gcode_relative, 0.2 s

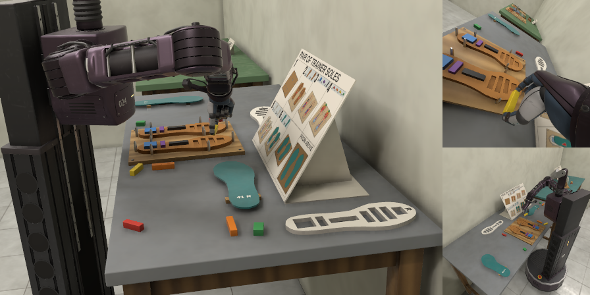R 310 126 86, -15 -2 -99, -5 100 -1, 31, tips 12 9 104, 12 69 105, 5 38 53, -8 36 47, -18 35 42. Base. Camera 628 -1138 502, -22 91 -34, 98 21 -5

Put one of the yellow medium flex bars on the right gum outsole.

G91 G1 X-17.5 Y40.6 Z-9.3 A0.0 B0.9 C10.7 S15.7
